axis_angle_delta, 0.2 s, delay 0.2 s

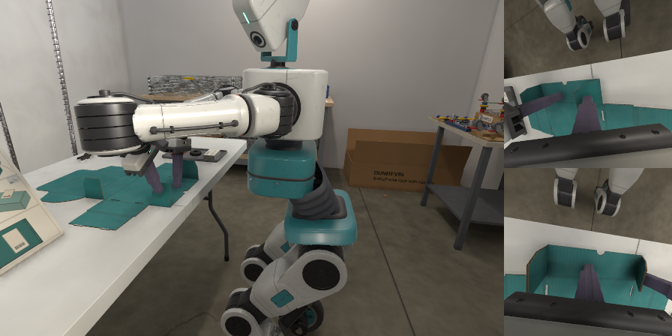R 420 -33 755, 1 20 -98, 0 98 20, 0. L 418 99 794, 0 -42 -91, 0 91 -42, 0. Base. Camera -35 842 1157, 19 -92 -33, -98 -21 2

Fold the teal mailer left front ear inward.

right position: -0.1 0.2 -0.9; rotation: 0.87 0.46 0.16 0.6
left position: 0.1 -2.5 -3.8; rotation: -0.88 0.13 0.46 0.1
base: 0.0 0.0 0.0
